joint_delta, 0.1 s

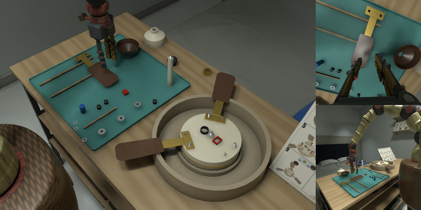R joints -33 31 31 80 -1 37 98, 552 341 80, 0 -1 -100, 89 45 0, 44. Torso joints 254. Base. Camera 135 -542 868, 40 54 -74, 79 -61 -1

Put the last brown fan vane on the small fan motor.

R447523492474517507679500 B500500500
